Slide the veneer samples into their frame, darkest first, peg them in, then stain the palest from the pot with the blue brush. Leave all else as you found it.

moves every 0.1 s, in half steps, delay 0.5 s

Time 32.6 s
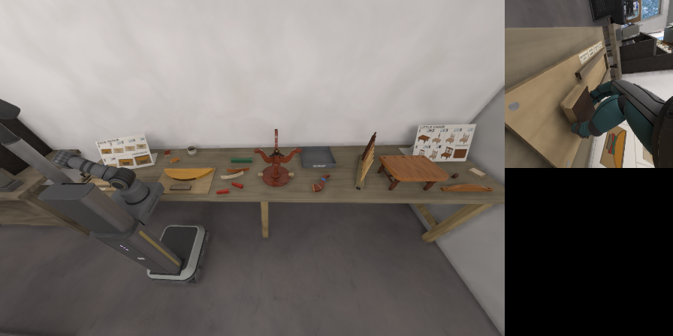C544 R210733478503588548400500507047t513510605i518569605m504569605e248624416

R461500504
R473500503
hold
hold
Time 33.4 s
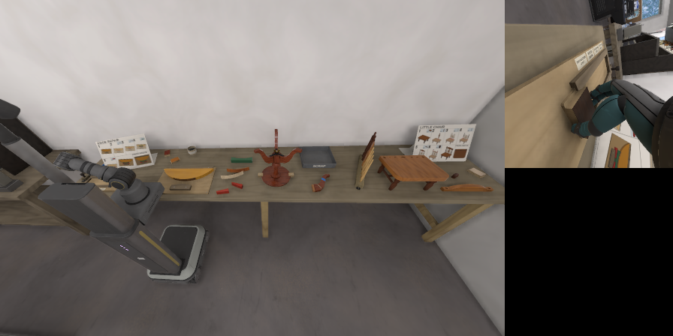C544 R200736478503588548400500507047t513510605i518569605m504569605e245629417

R453498504i499489499m500495500
R429498507
R415500506t502518497
R409498507
R407498508
R407498508
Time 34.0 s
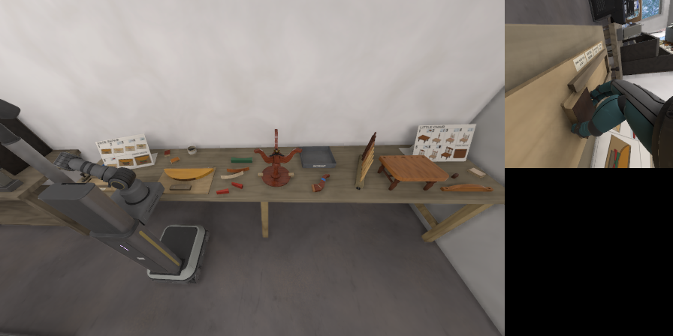C544 R199736478503588548400500507047t513510605i518569605m504569605e245629417

R407498508
R407500508
R408500506
R418498506
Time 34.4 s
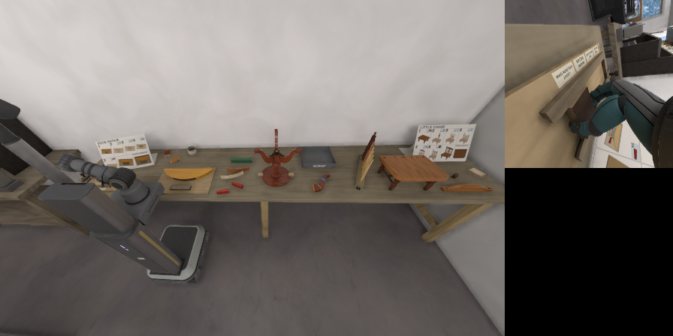C544 R184736479503588548400500507047t514510605i517569605m504569606e243634420

R433498504
R461498504t500518498
hold
R497498500
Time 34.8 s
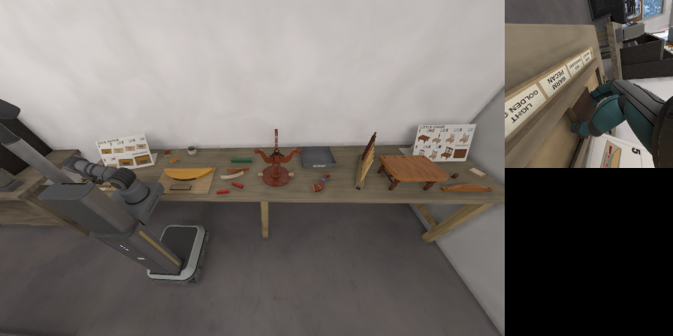C544 R166736481504588548400500507047t514510604i517569605m504569606e240642425

hold
hold
R502496501501500508500t501513498i500491499m500496499
R500494500500500517500t500504500i500497500m500499500
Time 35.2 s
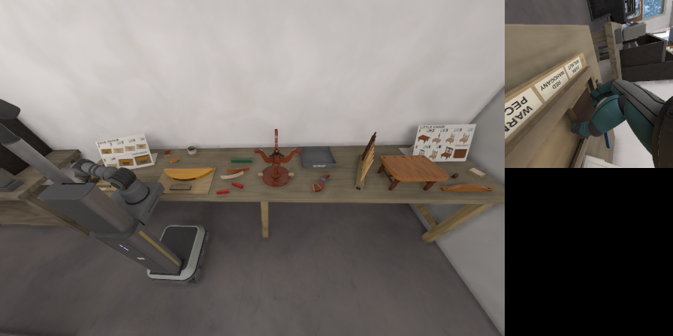C544 R153736481504588548400500507047t513510604i517569605m503569606e239653431

R498490499500500527500t500499500i500501500m500501500
R497486500501500533500t500499500i500502500
R499486502503500531500t500499500i500502500m500502500
R496488502503500527500t500498500i500503500m500503500
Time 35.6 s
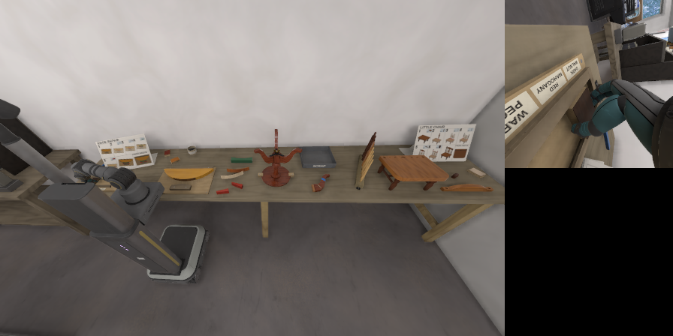C544 R153736481503588548400500507047t513510605i517569605m503569606e239653431

R488492504502500518500t500495500i500505500m500506500
R476496503
R469498503
R469498503m500501499
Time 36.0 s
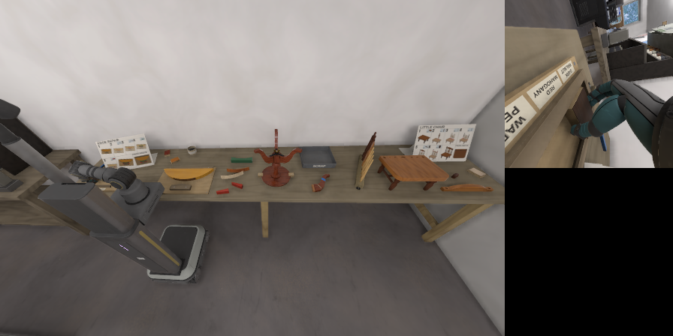C544 R152734481488587548402483507051t512507605i517571605m503570606e238652426

R479498502502500501500
hold
Rt500501500
R502498501
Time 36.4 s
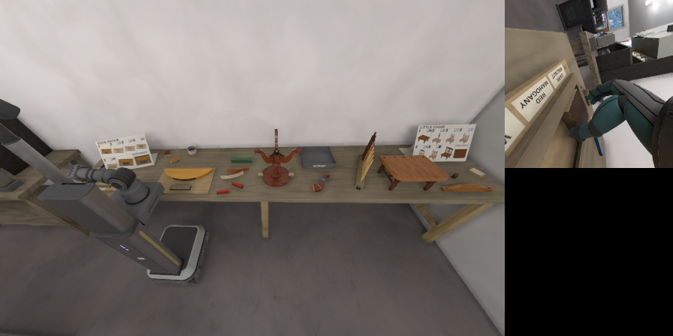C544 R148733482479585549404473506060t512503605i517575605m503576606e237655421

hold
R503494502t500497500i501503500m500503500
R515476506i501504500
R535456513501498498500m500503500
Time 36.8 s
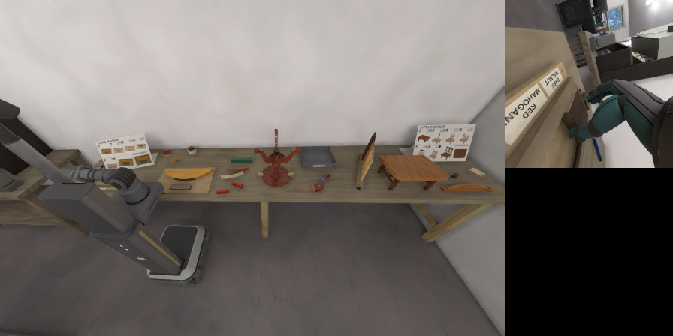C544 R145733482479584550404473506061t512502605i517576605m503576605e237659423

R564452530502496497500i500502500
R590460546502494494500
R606470555503492492500e527422524
R611474554503492492500e528432522
R615478552505494493500e530440523
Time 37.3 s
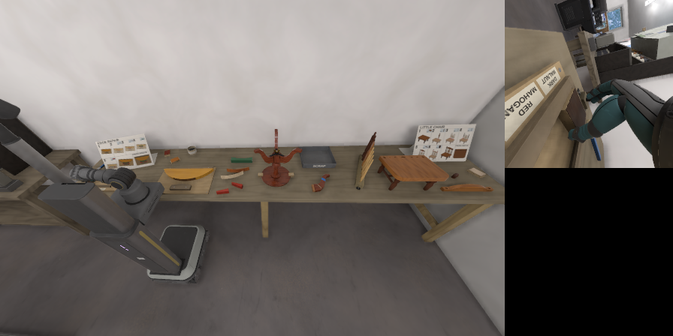C544 R146731482479584550404472506066t512500605i518579606m503578605e237657423

R616480550505494493500e532446527
R616484550505494493500e532454527
R619486547505494493500e530460526
R618488544503494495500e530466526
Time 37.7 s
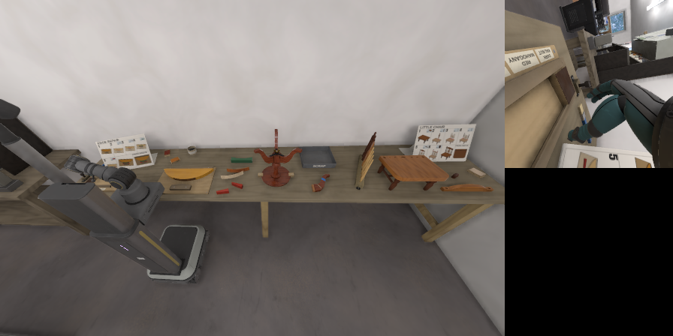C544 R162724490480584551403476501068t512499604i518580605m503579605e241642426

R619490542503494495500e530470526
R621492541505494493500e529476528
R623494537505494493500e526482528
R622496535503494495500e525486530
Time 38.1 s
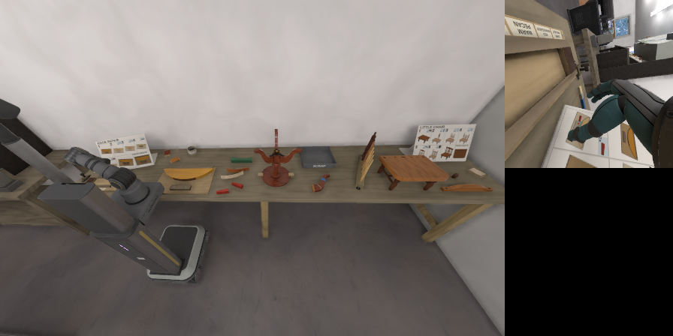C544 R183720500481583553402479497068t512499604i518580605m503579605e246631430

R621498533503494495500e526492533
R621498533503496495500e526494536
R622500532503496495500e525500537
R623502530503494495500e524506542
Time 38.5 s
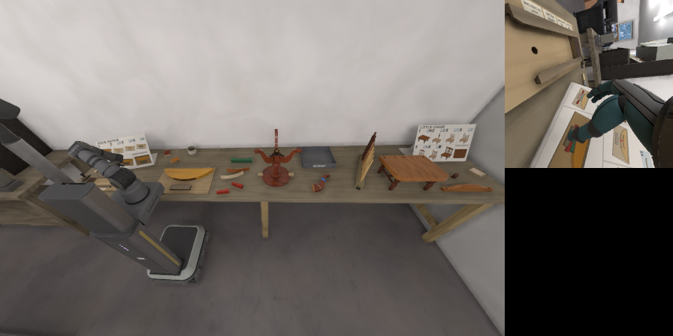C544 R205718507481582554402483492068t512499604i518580605m503579605e252625435

R623504530503494495500e527512546
R622504535505494496500e529516550
R621504541505496496500e530524555
R619506547505494496500e533532560
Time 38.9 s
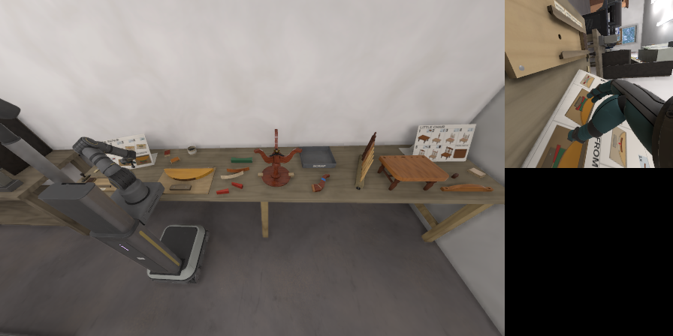C544 R227718513482581556402486488068t512499604i518580605m503579605e257623441

R614508553506494495500
R608512561506494495500
R600514573508494496500
R586518587508492496500
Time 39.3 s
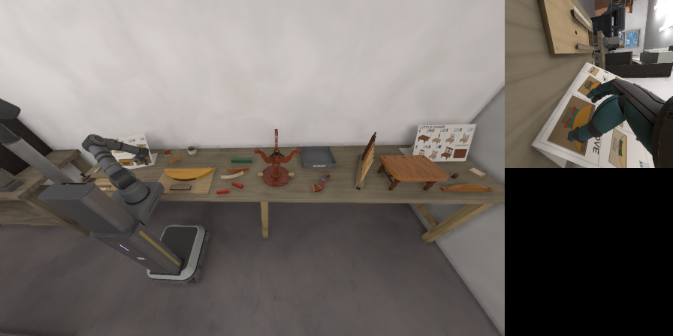C544 R250719519482580558402489484068t512499604i518580605m503579605e262625449

R567520599509492494500
R538522610509492494500
R512526616509492494500e552586541
R488530611510494497500e551592536
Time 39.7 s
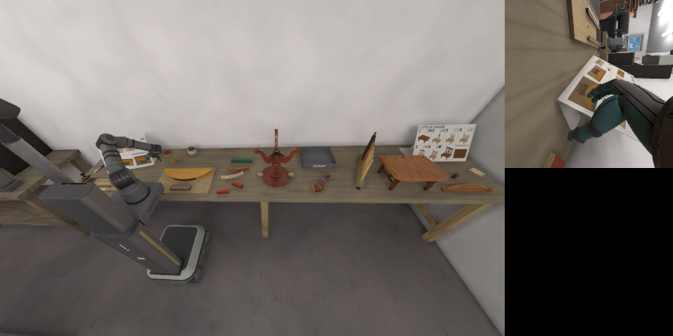C544 R271720530482578560402493480068t512499604i518580605m503579605e269631461

R475536602508496499500e552598524
R474540579506498499500
R478544556
R487528530
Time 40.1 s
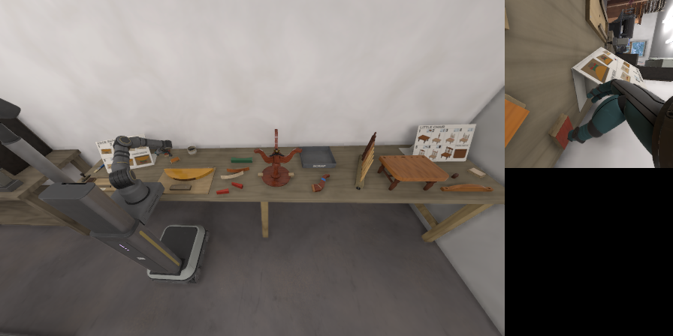C544 R281724549481576562404497474068t512499604i518580605m503579605e279644472

R492512514
hold
hold
R500500500502500501500
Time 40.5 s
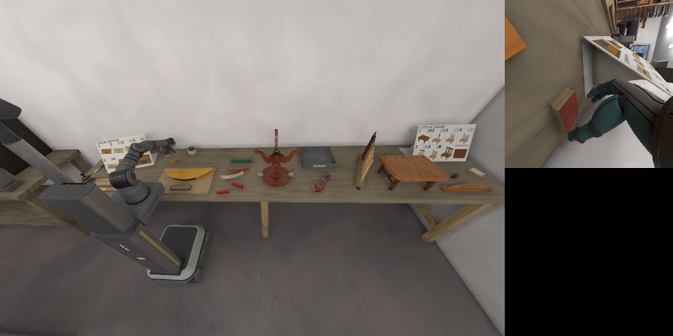C544 R278732566480574564404500470068t512499604i518580605m503579605e290662477

hold
hold
R501510498
R501520498
R503528500
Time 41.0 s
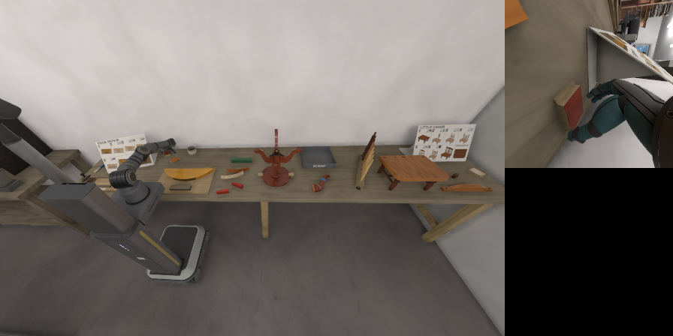C544 R277734569480574565404500471068t512499604i518580605m503579605e295669478

R503526500
R501518498
hold
hold
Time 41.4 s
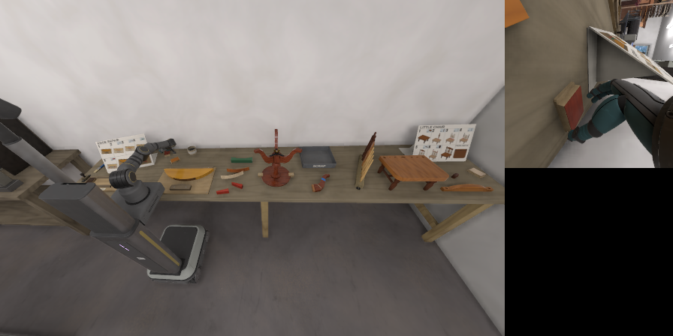C544 R276735569480573565404500471068t512499604i518580605m503579605e295669477

hold
hold
hold
hold
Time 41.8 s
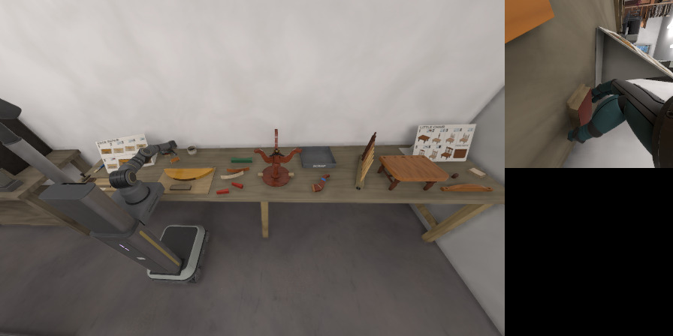C544 R277740569480573565404500471068t512499604i518580605m503579605e297674477

R501500498
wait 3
Rt500505500i500496500m500495500
hold
Ri500496500m500495500
Rt500505500i500495500m500495500
Rt500505500m500495500
Ri501495500m500495500
Rt500504500i501495500m500495500
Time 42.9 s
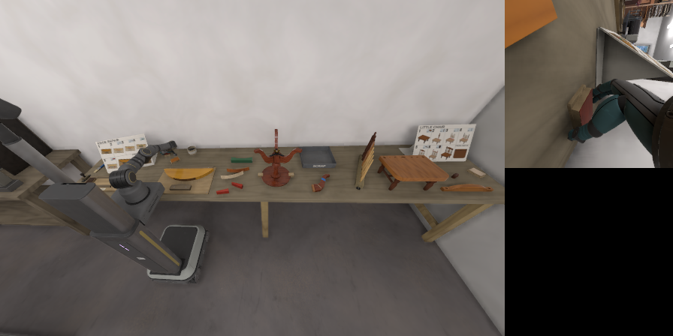C544 R277740568480573565404500471064t512501605i517579605m503577605e297673477

Rt500504500i501495500m500495500
Rt500499500i500495500m500501500
Ri500495500m500501500
Ri500495500
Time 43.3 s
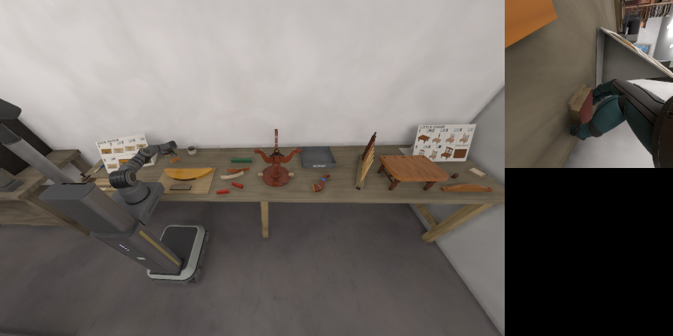C544 R277740568480573565404500471053t512507605i517574605m503571605e297673477

Ri500498500
Rt500507500i500497500m500498500
Rt501514499i500493499m500496499
Rt501519498i500490499m500494499
Rt501516498i500489499
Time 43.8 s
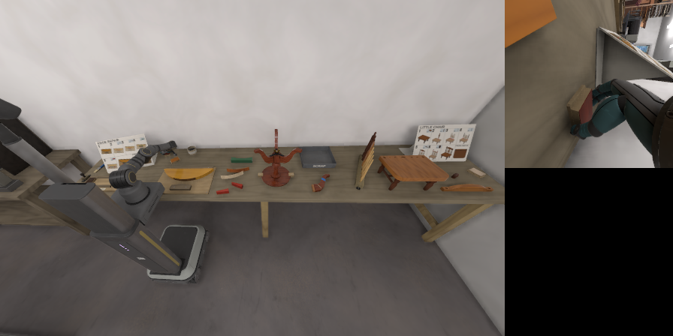C544 R277740568480573565404499471051t513507605i517570605m503570605e297673477

R501486498t501517498i500487499m500493499
R502466497
R505450482501502498500
R510450451501504498500
R512456420500506500500
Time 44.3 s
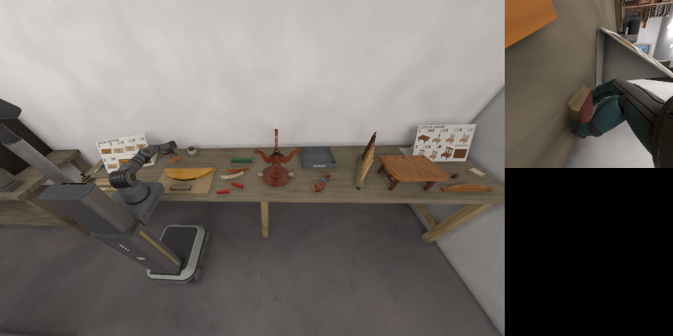C544 R277740568480573565404500471047t513509604i517569605m503569605e297673477

R512462396499506502500
R507466385499508502500
R499468380498508499500e437410454
R484472381498510499500e439416445
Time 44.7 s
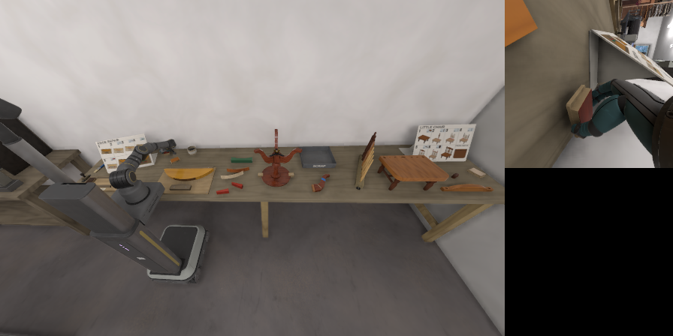C544 R278734567481573566404500471047t513509605i517568605m503569605e293667477

R466476385498510499500e442424440
R445484393499512502500e448432434
R426492407500512500500e451442431
R409500421500512500500e453454431
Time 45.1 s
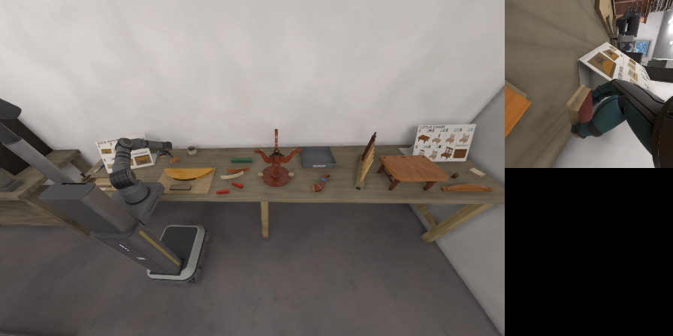C544 R279727548483573567403500476047t513509605i517568605m503569605e280648473

R396506439498510499500e456468435
R390512452497510500500e458478438
R387514455497510500500e461486441
R390514452500510500500e464488440
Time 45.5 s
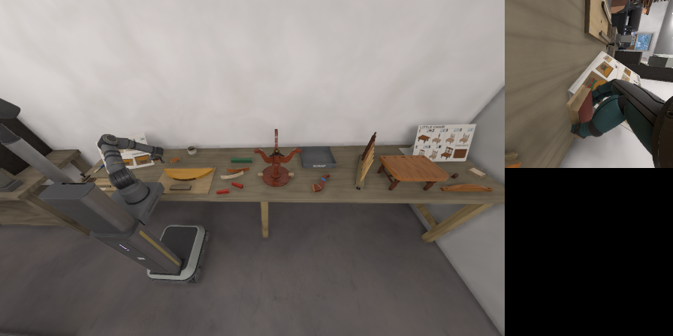C544 R272723527488573568401500483047t513509605i517568605m503569605e269633462

R393512444500510500500e466490437
R398508436500510500500e469490432
R402506427499510502500
R411504418500510500500
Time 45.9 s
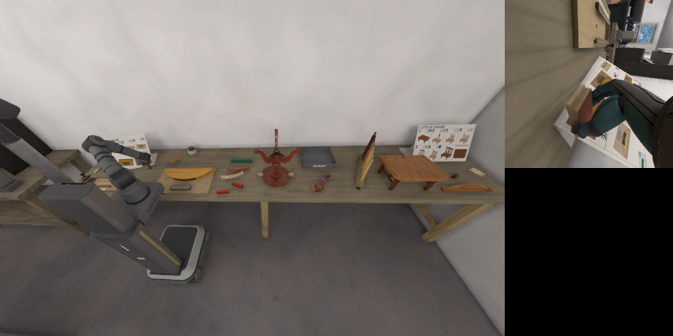C544 R253725516494573568400500490047t513509605i517568605m503569605e260626449

R418502411500510500500
R427502405500508500500
R434504402502508501500
R444512412502508501500
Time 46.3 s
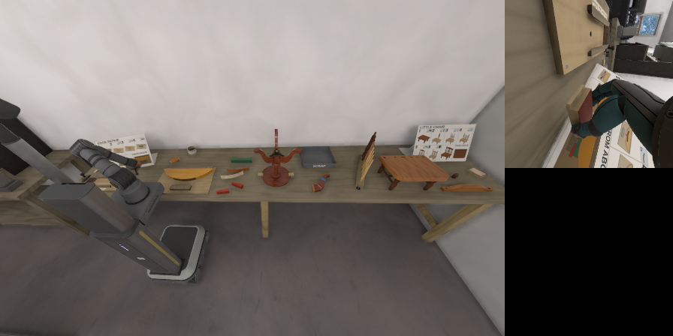C544 R233727505498573568400500497047t513509605i517568605m503569605e254624438

R458528438
R473534466e475534466
R488524486
hold
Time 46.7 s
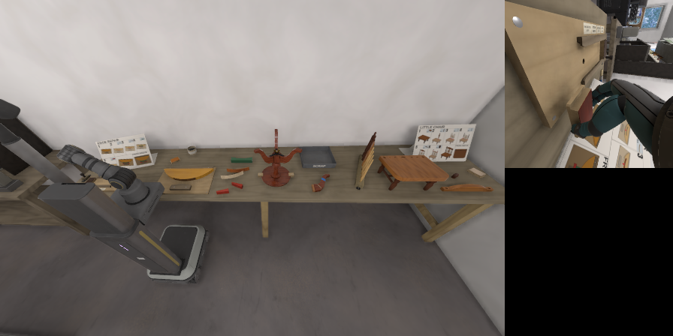C544 R218728488502573568400500503047t513509605i517568605m503569605e250623423

R502500501
hold
hold
hold
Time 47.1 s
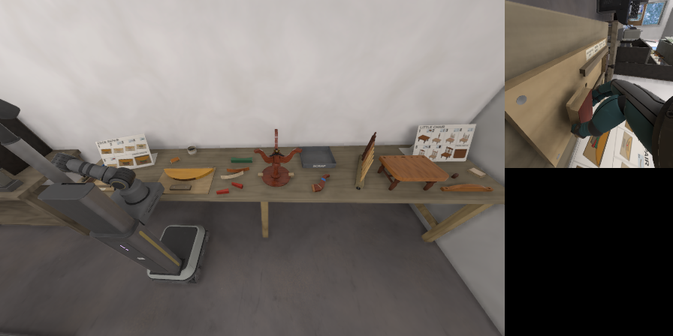C544 R211733477504573568400500506047t513509605i517568605m503569605e246626412

hold
R502498504
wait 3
R493510503
R482520505
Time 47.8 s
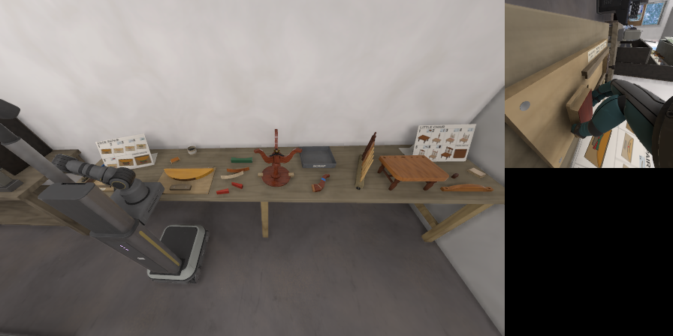C544 R210733477504573568400500506047t513509605i517568605m503569605e245628411

R469518505
R462508505499500502500
R459500503
R459500503t500518497
R469500503
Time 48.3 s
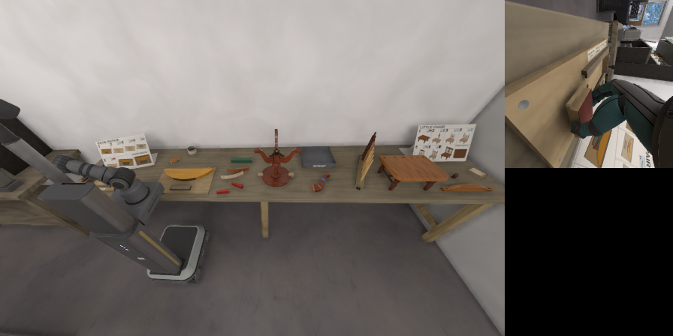C544 R210734478504573568400500506047t513509605i517568605m503569605e245628411

Rt499520498i501492499m500497500
hold
hold
hold
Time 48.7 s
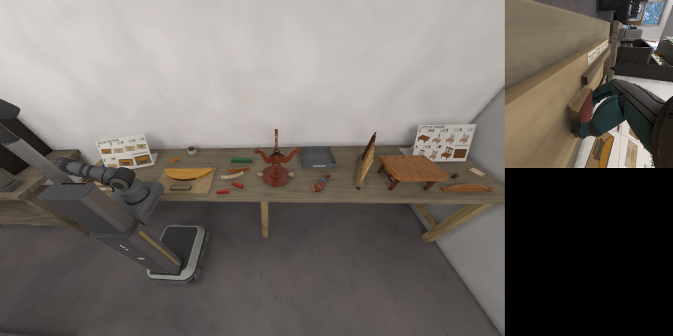C544 R204736478504573568400500506047t513508605i517567605m503568605e243632412

R474500506
R443500509
R414500511
R395500510t501523497i500495499
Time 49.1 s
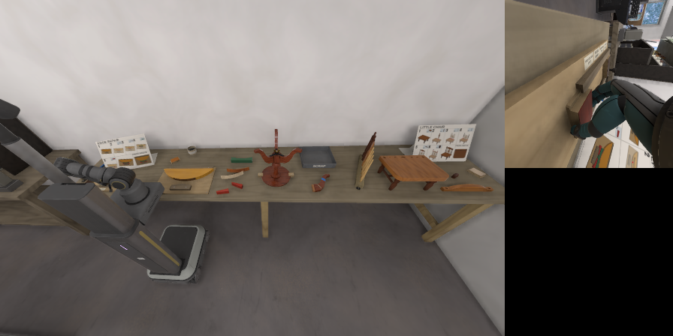C544 R200736478504573568400500506047t512507604i518567605m503567605e243633411

R394500508t500520498i500493499m500496499
R395500510
R405500509
R421500508
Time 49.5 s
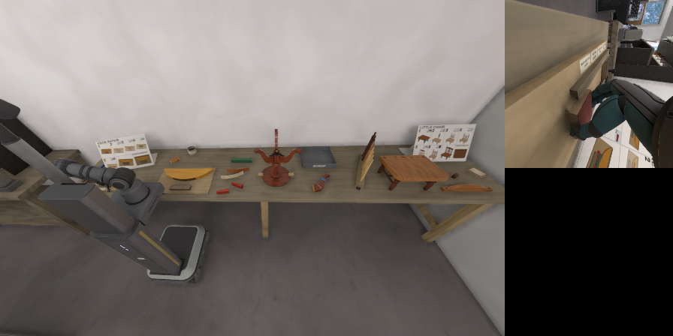C544 R193736478504573568400499506047t512507605i518566605m503567605e242634411

R451500504
hold
hold
hold
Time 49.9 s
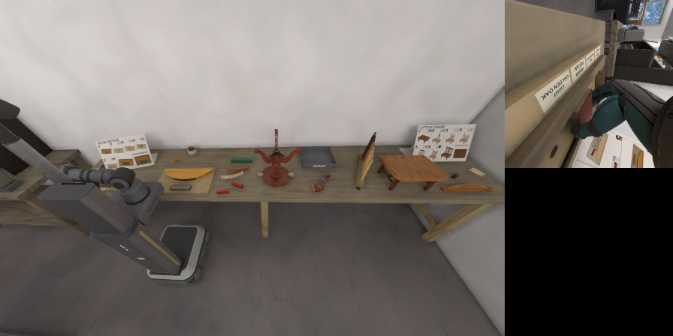C544 R174736480504573568400500506047t513508605i518567605m503567605e239643409

R500496503500500507500t500514498i500493499m500496499
R500494503500500517500t500505500i500497500m500498500
R498490503500500527500t500499500i500501500m500501500
R499486502501500533500t500499500m500501500
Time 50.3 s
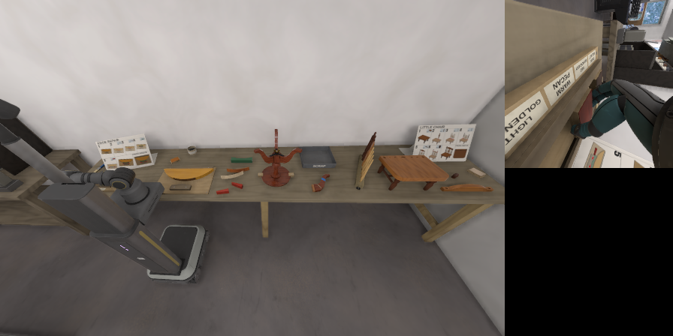C544 R165736480504573568400500506047t512508605i518567605m503568605e237652408

R499486502503500531500t500498500i500502500m500502500
R496490502503500527500t500498500i500502500m500503500
R486494502502500518500t500495500i500506500m500507500
R476498503t500496500
R469498503
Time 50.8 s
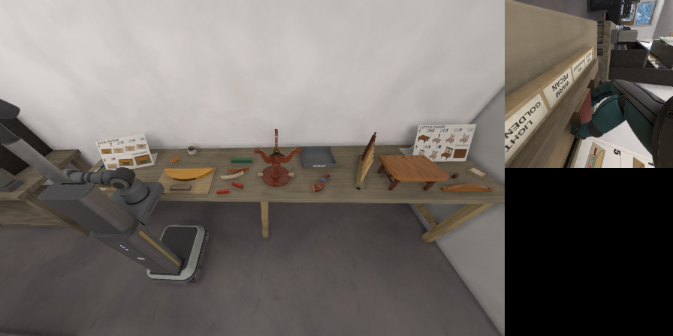C544 R165735480497573568401491506049t512507604i518568605m503568605e237650409

R468498504i500502500
R479500502t500501500
hold
hold
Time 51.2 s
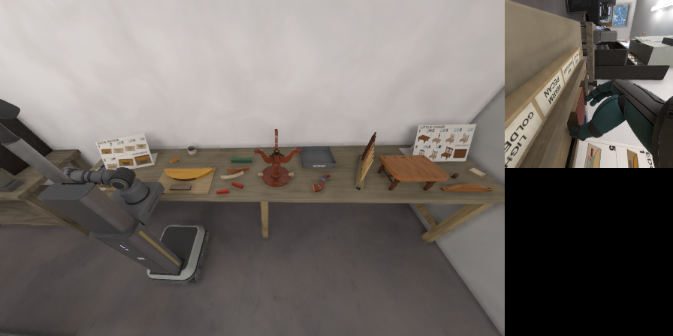C544 R163733481485570569404473506055t512504605i518571605m503572605e237650411

hold
hold
R518476505t500496500i500504500m500504500
R536454511500504500500
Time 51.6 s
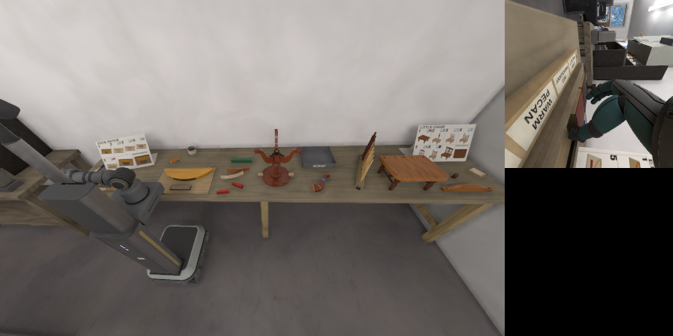C544 R157733481484570569404472506062t512501604i518575605m503576605e236654412

R569448524498510499500t500498500
R593458534496516495500
R610468545495520494500
R616474547495522494500
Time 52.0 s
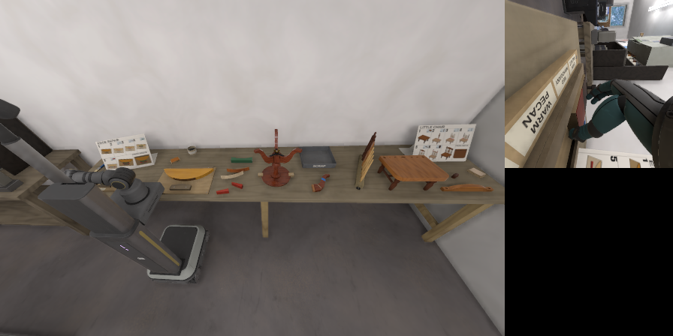C544 R157733481484570569404472506061t512502604i518575605m503576605e236654412

R618478548496522495500
R618480548495522494500
R618484548493522495500e523460516
R618488548493522495500e521466519
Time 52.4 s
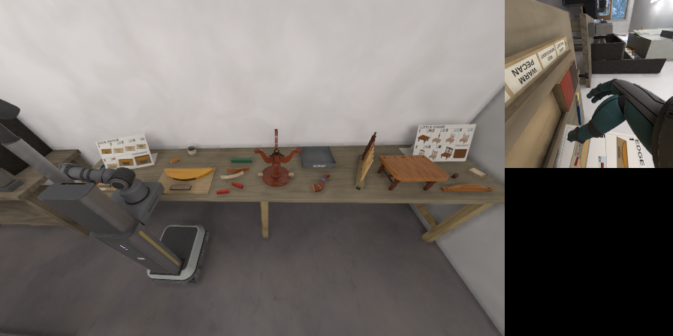C544 R170725485490571569404474513068t512499604i518579605m503580605e239642411

R619494547495522494500e520470524
R618496548495522494500e520472531
R619502547493522495500
R617504546493522495500
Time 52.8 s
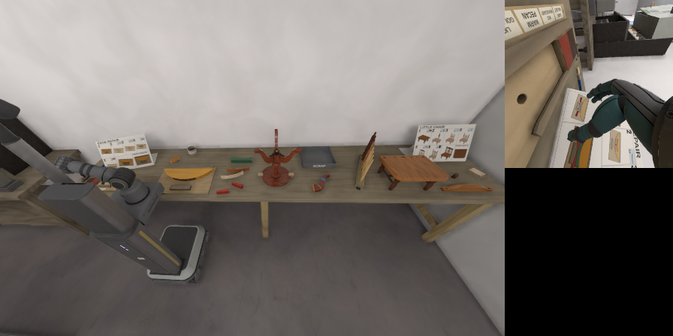C544 R192721494502574568406478526068t512499604i518579605m503580605e243631414

R617508546493522495500
R616510547493522495500
R618512548493522495500
R619512547493522495500
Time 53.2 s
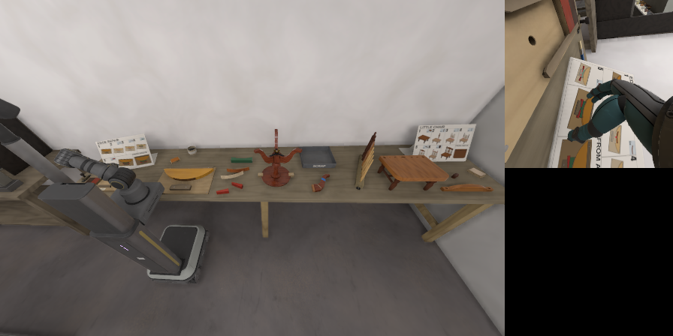C544 R214720503513576564410482540068t512499604i518579605m503580605e247625419

R619510547493520495500
R618510548493520495500
R616510550493520495500
R616510550494522498500
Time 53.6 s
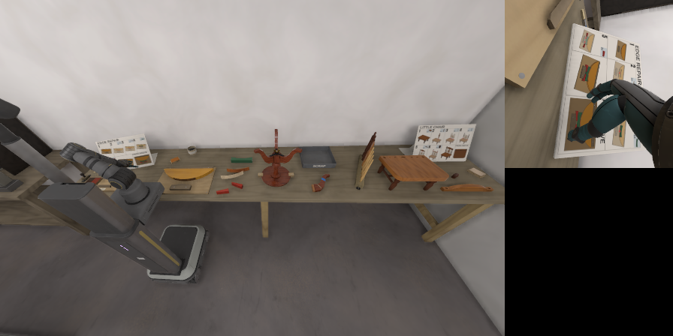C544 R236722511524578558416486553068t512499604i518579605m503580605e251622427

R616508550494522498500
R616508550492520497500e537512555
R616508550492520497500
R615510552492520497500
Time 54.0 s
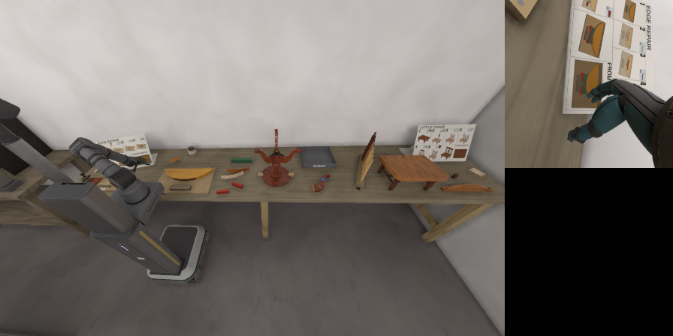C544 R258724520533579551423491564068t512499604i518579605m503580605e256622437

R611514551494520498500
R600520549494516498500
R578532538497512498500
R554540528
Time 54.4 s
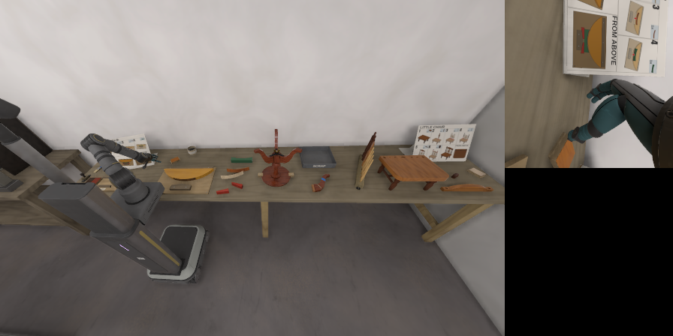C544 R279726529541581542433495574068t512499604i518579605m503580605e263623448

R527532514500502500500
hold
R503502502
hold
